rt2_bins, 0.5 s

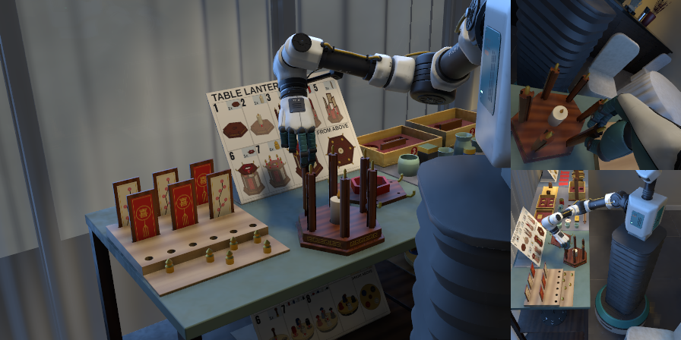R 349 -390 169, -3 -1 -100, -16 99 0, 14, tips 16 31 125, 24 59 126, 6 60 125, -9 41 61, -21 40 55. Base. Camera 266 822 611, 15 -92 -36, -99 -14 -5

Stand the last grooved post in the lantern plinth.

0 128 128 124 128 128 128 254 128 128 128 128 128 128 128 128 128 128 128 128 128 128 128 128 128 128
